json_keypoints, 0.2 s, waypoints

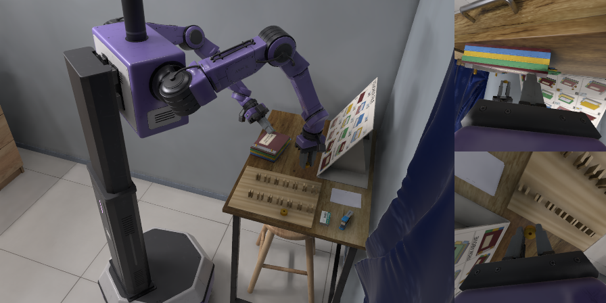R 526 -322 90, 0 0 -100, -98 18 0, 25. L 578 -40 56, 16 -85 -50, 98 18 0, 0. Base. Camera -339 -1093 992, 44 66 -61, 84 -54 1
{"right": {"points": [526.4, -321.4, 210.5, 548.1, -326.1, 90.4, 504.1, -318.0, 90.5]}, "left": {"points": [558.2, 61.9, 116.0, 587.4, -38.6, 56.4, 567.8, -42.3, 56.4]}, "base": [0.0, 0.0, 0.000]}

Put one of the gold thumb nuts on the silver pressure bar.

{"right": {"points": [513.8, -271.3, 216.3, 529.8, -264.7, 96.3, 497.4, -277.2, 96.3]}, "left": {"points": [558.1, 61.8, 115.9, 587.4, -38.7, 56.4, 567.8, -42.4, 56.3]}}
